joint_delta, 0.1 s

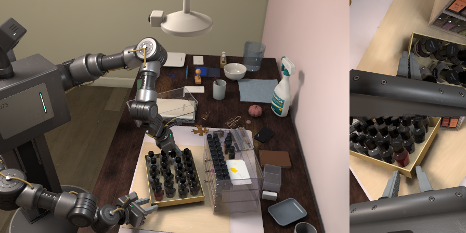R joints 79 -5 -98 38 -25 40 -117, 665 170 42, -1 89 -45, 100 0 -1, 36. L joints -62 146 38 110 -69 -15 35, 550 430 49, 29 44 -85, 82 -57 -2, 2. Torso joints 621. Camera 1289 -299 1049, -57 55 -61, 69 72 -1

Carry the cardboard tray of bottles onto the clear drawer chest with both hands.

R516508515532496496507499 L530503507513490516504498
